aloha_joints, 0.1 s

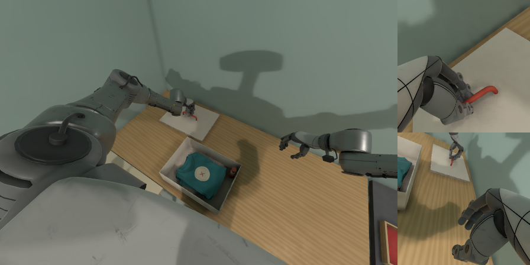R joints 85 55 -128 102 39 3 52, 605 -172 200, -9 5 -99, 50 86 0, 37, tips 14 24 134, 25 78 135, 6 78 135, -11 78 132. L joints 55 50 -104 61 50 -14 64, 717 423 46, -9 0 -100, -99 4 9, 3, tips 17 -38 134, 27 -58 135, 7 -58 135, -11 -59 131. Torso joints 904. Base. Head 28 54. Camera 122 35 812, 51 28 -81, 47 -88 0
[0.963, 0.866, -1.808, 1.063, 0.865, -0.240, 1.111, 0.03, 0.017, -0.038, 0.134, 0.027, -0.058, 0.135, 0.007, -0.058, 0.135, -0.011, -0.059, 0.131, 1.484, 0.958, -2.236, 1.774, 0.686, 0.057, 0.905, 0.36, 0.014, 0.024, 0.134, 0.025, 0.078, 0.135, 0.006, 0.078, 0.135, -0.011, 0.078, 0.132, 0.904, 0.000, 0.000, 0.000, 0.489, 0.943]

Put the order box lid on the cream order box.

[0.965, 0.872, -1.806, 1.072, 0.863, -0.244, 1.113, 0.00, 0.020, -0.068, 0.121, 0.022, -0.042, 0.127, 0.006, -0.049, 0.130, -0.011, -0.056, 0.130, 1.483, 0.958, -2.236, 1.774, 0.685, 0.057, 0.905, 0.37, 0.014, 0.024, 0.134, 0.024, 0.078, 0.136, 0.007, 0.078, 0.135, -0.011, 0.078, 0.132, 0.904, 0.000, 0.000, -0.001, 0.488, 0.943]
